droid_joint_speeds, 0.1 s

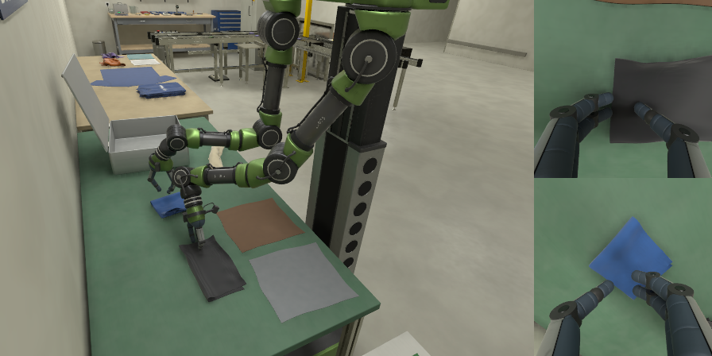R joints 11 -3 101 -14 -60 -158, 502 -326 91, 0 0 -100, -87 50 0, 24, tips 0 -21 146, 12 20 147, -12 20 147. L joints -43 24 53 -31 -106 -48, 455 -50 17, 0 4 -100, 0 100 4, 29, tips 0 24 146, 12 -21 146, -12 -22 146. Torso joints 738. Base. Camera 682 833 817, -42 -75 -51, -88 46 4

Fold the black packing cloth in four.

[0.00, 0.00, 0.00, 0.00, 0.00, 0.00, 0.81, 0.000, 0.000, 0.000, 0.000, 0.000, 0.000, 0.000, 0.000, 0.000, 0.02, -0.03, 0.07, -0.01, -0.02, -0.03, 0.79, 0.000, -0.029, -0.012, 0.000, 0.039, -0.010, 0.000, 0.029, -0.010, 0.000, 0.000, 0.000, 0.00]
